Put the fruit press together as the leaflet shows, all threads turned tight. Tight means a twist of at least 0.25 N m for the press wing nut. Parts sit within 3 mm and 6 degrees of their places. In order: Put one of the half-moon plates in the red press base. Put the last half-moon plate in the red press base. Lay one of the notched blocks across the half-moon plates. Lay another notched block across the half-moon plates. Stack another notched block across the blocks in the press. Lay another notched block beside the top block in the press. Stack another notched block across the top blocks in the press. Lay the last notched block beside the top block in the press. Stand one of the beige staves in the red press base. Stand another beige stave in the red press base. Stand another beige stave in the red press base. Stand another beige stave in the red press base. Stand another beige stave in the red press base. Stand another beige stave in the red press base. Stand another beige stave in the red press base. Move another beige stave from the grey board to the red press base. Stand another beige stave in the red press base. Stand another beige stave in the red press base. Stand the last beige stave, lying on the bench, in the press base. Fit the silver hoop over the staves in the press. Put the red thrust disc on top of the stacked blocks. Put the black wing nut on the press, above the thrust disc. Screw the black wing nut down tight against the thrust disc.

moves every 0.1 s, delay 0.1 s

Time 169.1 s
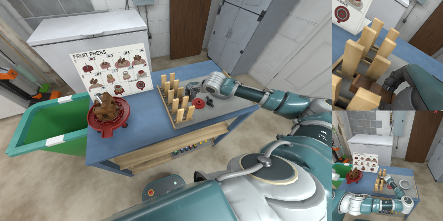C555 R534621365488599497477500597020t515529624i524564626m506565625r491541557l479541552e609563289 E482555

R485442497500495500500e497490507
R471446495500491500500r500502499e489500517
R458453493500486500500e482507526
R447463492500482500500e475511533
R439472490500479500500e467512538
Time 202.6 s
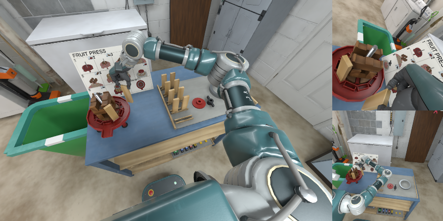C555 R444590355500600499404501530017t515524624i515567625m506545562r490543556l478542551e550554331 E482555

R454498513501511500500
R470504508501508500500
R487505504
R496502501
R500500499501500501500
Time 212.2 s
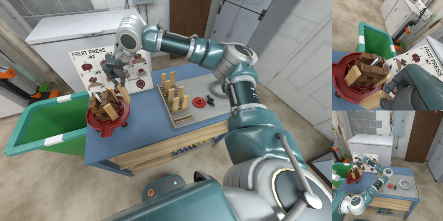C555 R446580344501600500403501524000t515537624i516558625m507545563r490543556l478542551e552548331 E482555

R481524486500492501500
R495517494500497501500
hold
hold
hold
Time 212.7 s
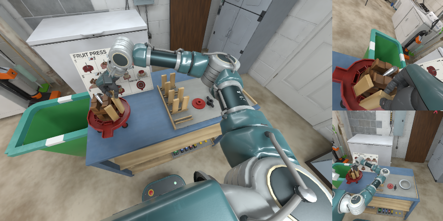C555 R439591339500600500401500513000t515537624i516558625m507545563r490543556l478542551e544555332 E482555

hold
hold
R493505500500500501500
R488510500500501502500
R489514499
R495513498
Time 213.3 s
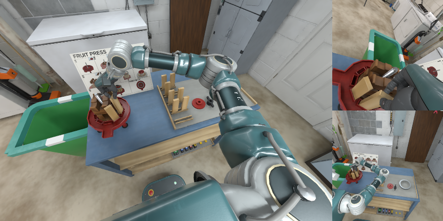C555 R436593339498600500401498514000t515537624i516558625m507545563r490543556l478542551e542556332 E482555

R499515499
R500515499
R500510499
hold
R500501498501500500500
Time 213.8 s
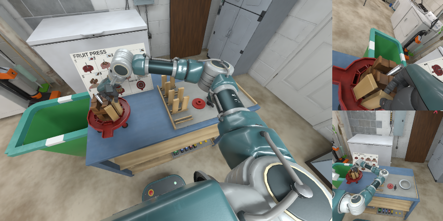C555 R436599339498600500401498514000t515537624i516558625m507545563r490543556l478542551e542560332 E482555

hold
hold
R499500499t501518493i503481492
Rt500506498i501493498
Rt500499500i500501500
R499498498t500499500i500501500
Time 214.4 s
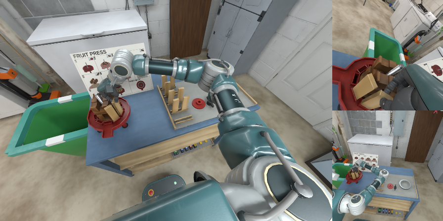C555 R436599339498600501401498514000t515537624i516558625m507545563r490543556l478542551e542560332 E482555

R500486498t501499500i500502500
R505475499500502500500t500501500i500499500
R526479503500509500500t500498500i499502500
R550493507500518500500t500492500i499507500m500498503r500500503l500498503e549494494
R566502511500523500500m500499504r500499504l500499503e563497488
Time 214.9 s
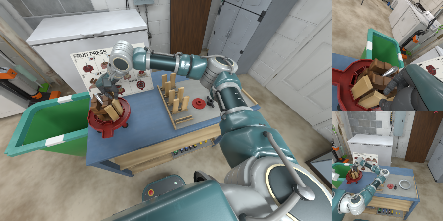C555 R440592340498600501402498518003t515535624i516560626m507545563r490543556l478542551e546557332 E482555

R570505511500525499500t500494500m500499507r500498507l501498506e563498483
R570507511499525499500l501499503e560498478
R569507511499526499500r500500504
R570507511499526499500m500500502r500500502l500500502
R570507511500525499500m499500502r500500502
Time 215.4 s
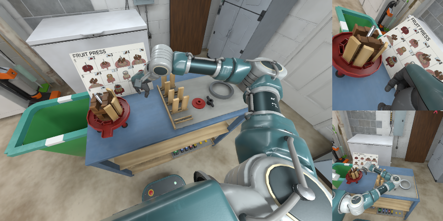C555 R474594346498600501419498558014t515527624i515567626m507543570r490541563l479540556e577555322 E482555

R570507511500525498500
R570506511499525498500m500500502r500500502l500500502
R568506511499525499500m500500502e541493458
R565507510500524499500m500500502e535491459
R550510507500518499500
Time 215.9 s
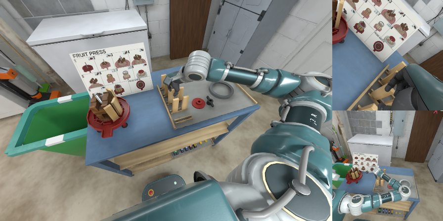C555 R511598352499600500452499588014t515527624i515568626m506543573r490541566l478540559e601554302 E482555

R532512504500512499500
R514508502500506499500
hold
R499499499500500500500
R499499499
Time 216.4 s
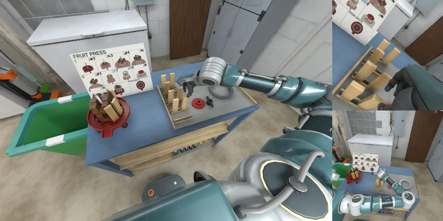C555 R526602354500600500470500596014t515527624i515568626m506543574r490541566l478540559e607553293 E482555

hold
hold
hold
R499508498
R500516498
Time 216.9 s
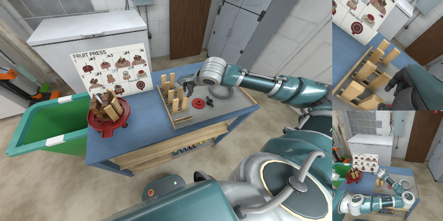C555 R526603354500600500470500595014t515527624i515568626m506543574r490541566l478540559e608553293 E482555

R500520499
R500517499
R499510498
hold
hold
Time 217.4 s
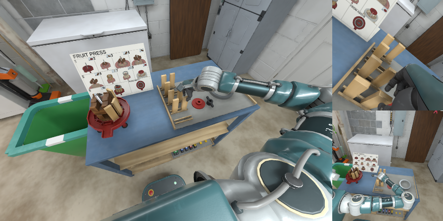C555 R526610354500600500470500595014t515527624i515568626m506543574r490541566l478540559e607555293 E482555

Rt500503500i500496500
Rt500505500i501494500
Ri501494500
Rt500504500i501494500
Rt500504500i500494500
Rt500504500i500494500
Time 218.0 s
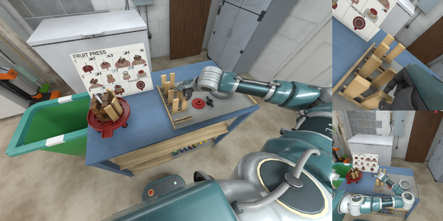C555 R526610354500600500470500595006t515532624i516561626m506543574r490541566l478540559e607555293 E482555

Rt500504500i501494500
Rt500504499i501494498
Rt501514495i502485494m500500498r500500497l501500498
Rt502523490i504478489m500500497
R499500499t503526489i505476488m500500497r500500497l501500497
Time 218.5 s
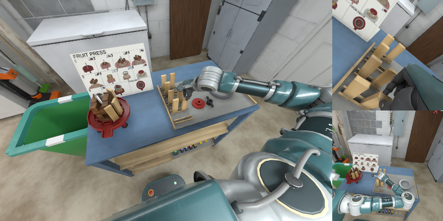C554 R526610354500600500470500595001t515534625i516556626m506543573r490541566l478540559e608555293 E482555

Rt503526489i505476488m500500497r500500497
Rm500500497r500500497l501500498
Ri505476489m500500497r500500497l500500498
Rt503525490m500500497r500500497l500500498
R500497499
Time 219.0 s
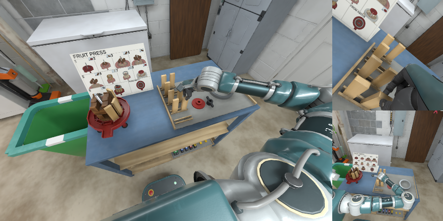C555 R526610354500600500470500595000t515535624i516556625m506543569r490541561l479540555e607555293 E482555

R500487499m500500497r500501497l500501498
R499473499
R499457499m500500497l500501498
R499448499m500501498r499501498
R498442499
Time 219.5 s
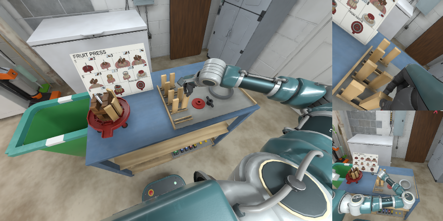C555 R526601354500600500470500595000t515535624i516556625m506544565r490541557l479541552e608553293 E482555

R494441499500498500500
R484444499500492500500
R473450498500485499500
R458467497499477499500e477490527
R448483497499471500500e474492529
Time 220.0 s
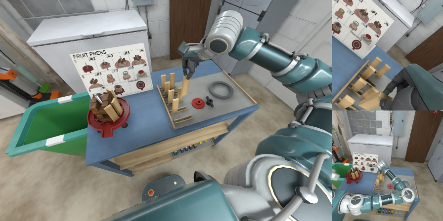C554 R521573354500600500460500592000t515535624i516556625m506545563r490542556l478541551e603549300 E482555

R442499497500468500500e472498529
R442508497500468500500
R442512496500468501500
R442513496500468501500
R442513496500468501500
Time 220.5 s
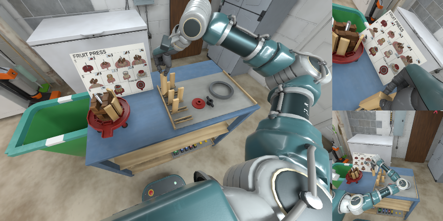C555 R493571353501600499418501558000t515535624i516556625m506545563r490542556l478541551e587548316 E482555

R442513497500468501500
R443512497501468501500
R443512497501468501500e444509520
R443512496500467501500e438508517
R443513496500468500500e433505513
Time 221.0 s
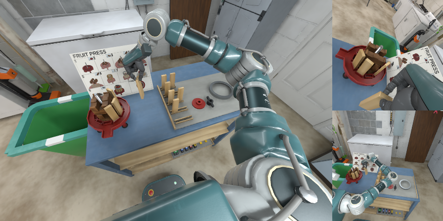C555 R464578353500600500400500505000t515535624i516556625m506545563r490542556l478541551e561553329 E482555

R444514496501469500500
R448515496501471501500
R464521497500479501500
R481523498500489501500
R494516499501496500500t505525490m500500499r500501499l500501499
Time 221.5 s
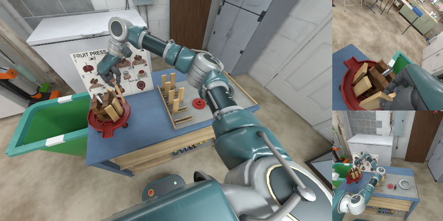C555 R438586352500600499411500455000t515535624i516556626m506545563r490542556l478541551e530557332 E482555

hold
hold
hold
hold
hold
R494504495500501501500
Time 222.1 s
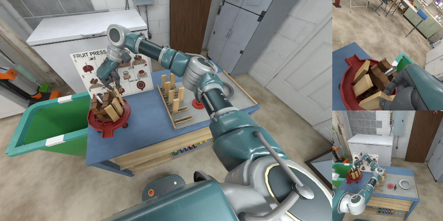C555 R437591352500600500412500452000t516535624i516556626m506545563r490543555l478542550e527558332 E482555

R489510491500502502500
R490514492500502502500
R495514496
R499515498
R500515499
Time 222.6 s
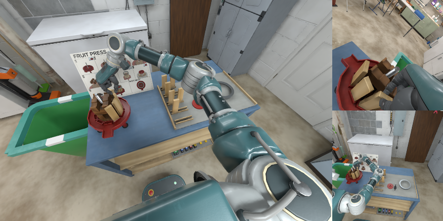C555 R433596350498600500411498454000t516535624i516556626m506545563r490543555l478542550e527562331 E482555

R500510499e499503500
Re500500500
hold
hold
R499501498t503519493i504481492
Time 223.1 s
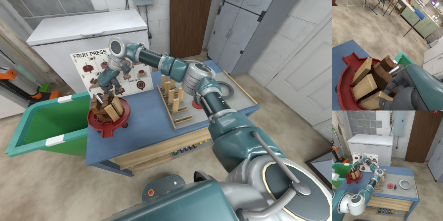C555 R433599350498600500411498454000t516535624i516556626m506545563r490543555l478542550e527563331 E482555

R499500498t501507498i501493498
Rt499499500i498500500
R500498498t498499500i493501500
R500488498t500498500i498501499
R503477499t500501499i499499499
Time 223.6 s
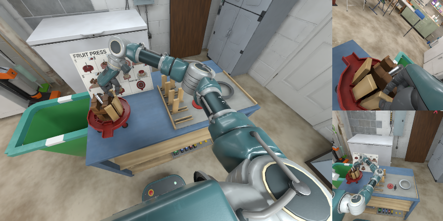C555 R433598350498600500411498454003t515533624i516558626m506545563r490543555l478542550e527563331 E482555

R521479499500501500500t500498499i499502499
R542489499500503500500t500492500i499510500m500499504r500499504l500499503e542497503
R559499500500504499500t500486501i499515500
R564502499500504499500t500486501i500516500m500499508r500498507l501498506
R565504499499504499500t500492500i500510500m500500505r500499504l501499503
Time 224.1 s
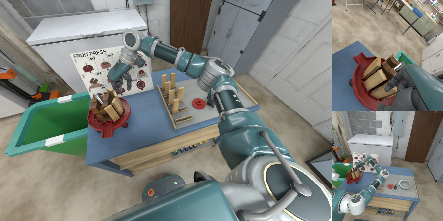C555 R451592350498600501409499458018t516523624i515569625m506544566r490542559l478541553e542561332 E482555

R564505499499504499500m500500506r500500502l501498503e561504485
R564505499500504499500m500500504r500500502l501499503
R565505499500504499500
R565504499499504499500r500500502
R565505499499504499500r500500502l500500501
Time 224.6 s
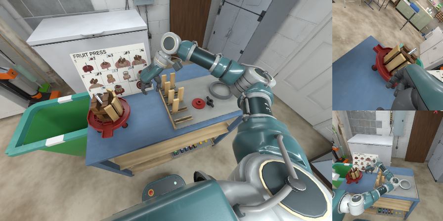C555 R485595350499600501407499464027t515518624i515576625m506543574r490541564l479539558e572563323 E482555

R563507499499504499500e547496469
R557509499500504499500e541492470
R539515499e527496478
R519520499e514502487
R505516499e504505495
